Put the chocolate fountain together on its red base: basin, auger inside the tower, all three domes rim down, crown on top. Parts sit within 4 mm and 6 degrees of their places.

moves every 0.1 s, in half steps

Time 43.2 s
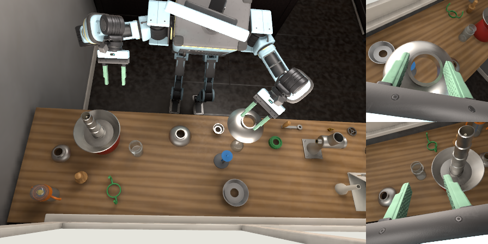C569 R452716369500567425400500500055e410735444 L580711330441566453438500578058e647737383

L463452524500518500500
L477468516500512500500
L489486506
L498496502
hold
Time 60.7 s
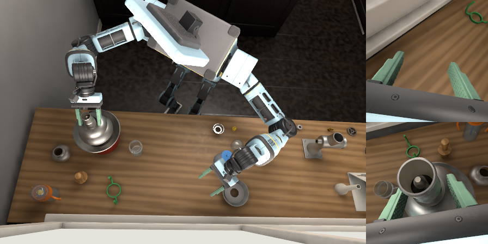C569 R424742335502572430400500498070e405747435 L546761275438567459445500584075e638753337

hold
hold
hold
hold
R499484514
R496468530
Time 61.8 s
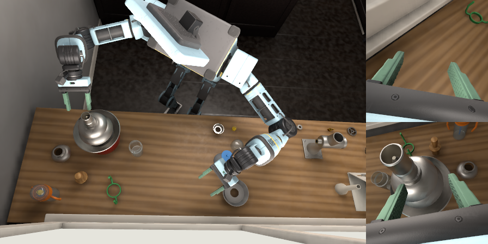C569 R412735349504571430400500494070e400745446 L546761275438567459445500584075e638753337

R413546510498494500500
R415558498
R421564487498498502500
R427570478496500501500
R432574471496500499500
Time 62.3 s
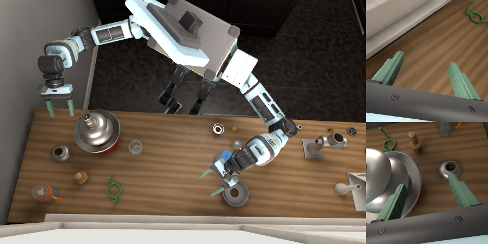C569 R390752347506569428400500492070e400752452 L546761275438567459445500584075e638753337

R437576468496500499500
R441580465498498502500
R448580460498498502500
R457580457498498500500
R471570458498498500500
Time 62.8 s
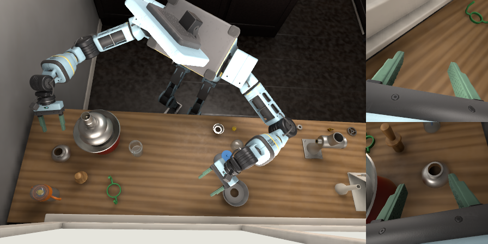C569 R376773337508568427401501489070e403758445 L546761275438567459445500584075e638753337

R483560460498498502500
R494544468498498502500
R498526479
R500510490
R501502496500500500500
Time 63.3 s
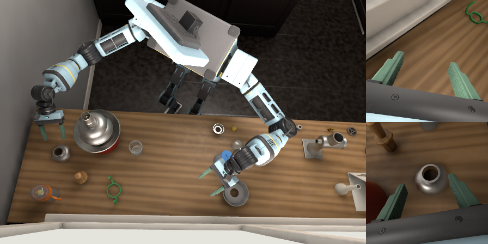C569 R375782331509567426401500488070e406761438 L546761275438567459445500584075e638753337

hold
hold
R501514486
R499528471
R499536463
R499538461
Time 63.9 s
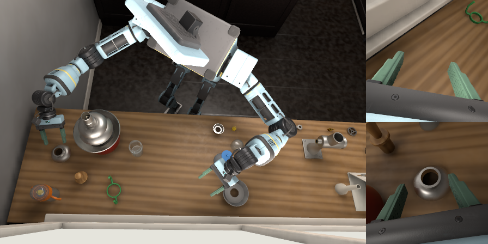C569 R375787326509567427401500488070e409761432 L546761275438567459445500584075e638753337

R501538462
R500534465
R501528474
R502520480
R502512490
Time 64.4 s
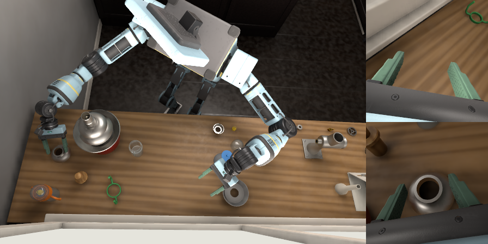C569 R375795318509567427401500487070e415759421 L546761275438567459445500584075e638753337

hold
hold
R498500500500500500463
hold
hold
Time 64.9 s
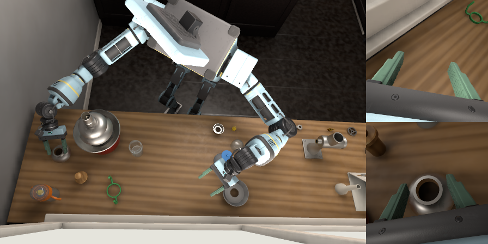C569 R375795317509567427401500487057e416759420 L546761275438567459445500584075e638753337

hold
hold
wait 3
R500476502
R502450502
R506422503500502500500
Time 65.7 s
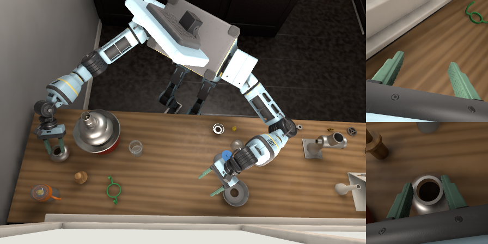C569 R375790317509567426401500488048e414757421 L545761275438567459445500584075e638753337

R511406504
R517396507
R523394508500502498500
R525394509
R527394509500502500500
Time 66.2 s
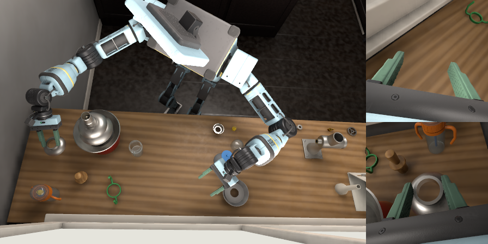C569 R380763319508567426401500490048e410748425 L546761275438567459445500584075e638753337

R527396509500502500500
R528394511500502500500
R532398512500502500500
R536398513500502500500
R542402516500502500500
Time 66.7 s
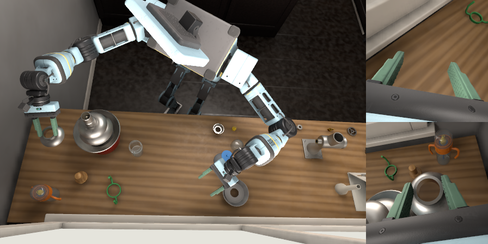C569 R388735322506567426400500492048e409736426 L546761275438567459445500584075e638753337

R550408517
R559414521
R571420525
R580438531
R587452534
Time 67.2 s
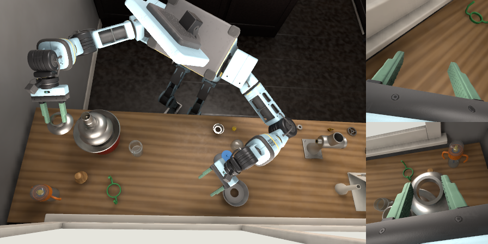C569 R405714328505567426400500493048e409727427 L546761275438567459445500584075e638753337

R589472535502500500500e497502504
R586494532
R563522522
R538538513
R517544505500500498500
